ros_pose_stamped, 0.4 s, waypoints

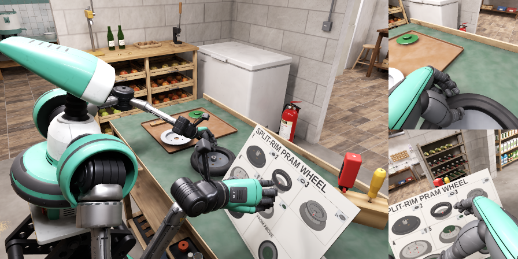R 376 -433 1058, 64 52 -56, 68 -73 9, 96, tips 15 -12 123, 21 106 124, 4 106 125, -13 107 122, -28 104 102. L 620 10 857, 44 -40 -81, -67 -74 0, 27, tips 16 -23 125, 23 -63 125, 4 -67 125, -12 -63 122, -28 -87 110. Base. Camera -52 -812 1523, 50 72 -48, 82 -57 0
right_pose: {position: {x: 0.3759, y: -0.4333, z: 1.0583}, orientation: {x: -0.814, y: -0.342, z: -0.450, w: 0.132}}
right_gripper: {position: 0.0960}
right_thumb: {thumb_x: 0.0149, thumb_y: -0.0120, thumb_z: 0.1231}
right_index: {index_x: 0.0211, index_y: 0.1056, index_z: 0.1242}
right_middle: {middle_x: 0.0039, middle_y: 0.1063, middle_z: 0.1253}
right_ring: {ring_x: -0.0126, ring_y: 0.1067, ring_z: 0.1216}
right_little: {little_x: -0.0281, little_y: 0.1044, little_z: 0.1022}
left_pose: {position: {x: 0.6204, y: 0.0098, z: 0.8567}, orientation: {x: 0.886, y: -0.344, z: 0.289, w: 0.112}}
left_gripper: {position: 0.0274}
left_thumb: {thumb_x: 0.0157, thumb_y: -0.0227, thumb_z: 0.1246}
left_index: {index_x: 0.0226, index_y: -0.0632, index_z: 0.1252}
left_middle: {middle_x: 0.0043, middle_y: -0.0672, middle_z: 0.1251}
left_ring: {ring_x: -0.0123, ring_y: -0.0634, ring_z: 0.1218}
left_little: {little_x: -0.0279, little_y: -0.0870, little_z: 0.1097}
base: {forward: 0.0000, left: 0.0000, turn_left: 0.000}

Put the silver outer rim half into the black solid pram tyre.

right_pose: {position: {x: 0.3758, y: -0.4334, z: 1.0583}, orientation: {x: -0.814, y: -0.342, z: -0.451, w: 0.132}}
left_pose: {position: {x: 0.6203, y: 0.0099, z: 0.8568}, orientation: {x: 0.886, y: -0.344, z: 0.289, w: 0.112}}
left_gripper: {position: 0.0499}
left_thumb: {thumb_x: 0.0157, thumb_y: -0.0136, thumb_z: 0.1246}
left_index: {index_x: 0.0216, index_y: -0.0788, index_z: 0.1252}
left_middle: {middle_x: 0.0043, middle_y: -0.0804, middle_z: 0.1251}
left_ring: {ring_x: -0.0123, ring_y: -0.0769, ring_z: 0.1218}
left_little: {little_x: -0.0281, little_y: -0.0987, little_z: 0.1051}
base: {forward: 0.0001, left: -0.0001, turn_left: 0.000}
